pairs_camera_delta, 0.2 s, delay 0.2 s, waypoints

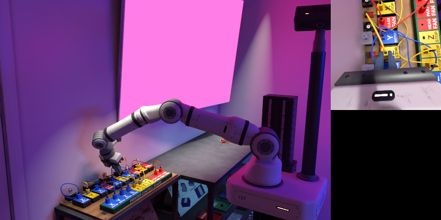R -239 307 1532, 28 75 60, 85 10 -52, 11. Base. Camera 654, 0 -98 -18

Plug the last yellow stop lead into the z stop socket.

position x=-4 y=+9 z=+8 rotation rx=-0.2 ry=+0.2 rz=+0.2 grip=-11 | base forward=+0 left=+0 turn_left=+0.0
